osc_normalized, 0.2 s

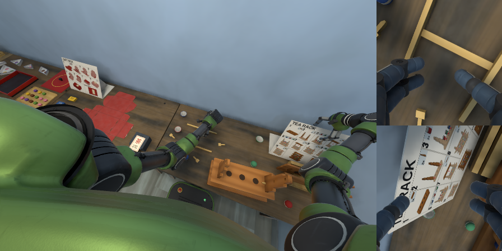R 682 -594 1069, 8 -4 -100, -92 -38 -6, 73, tips 0 -46 146, 12 45 146, -12 45 146. L 554 61 868, -30 13 -95, 92 32 -25, 36, tips 0 27 145, 12 -26 147, -12 -25 146. Base. Camera 99 20 1720, 48 17 -86, 33 -94 0

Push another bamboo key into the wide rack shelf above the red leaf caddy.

[0.000, 0.000, 0.000, 0.000, 0.000, 0.000, -0.17, 0.000, 0.000, 0.000, 0.000, 0.000, 0.000, 0.000, 0.000, 0.000, -0.011, -0.283, -0.076, -0.077, -0.124, -0.165, 0.43, 0.000, 0.000, 0.000, 0.000, 0.000, 0.000, 0.000, 0.000, 0.000, 0.000, 0.000, 0.000]
